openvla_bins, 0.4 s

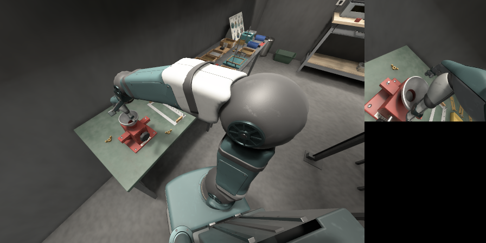R -267 -36 575, 0 60 80, -80 -47 36, 96, tips 15 -12 123, 21 101 126, 4 107 125. Base. Camera 648, 0 -61 -79

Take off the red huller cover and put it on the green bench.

129 138 141 128 129 129 255 128 128 128 128 128 128 128 128 128 128 128 128
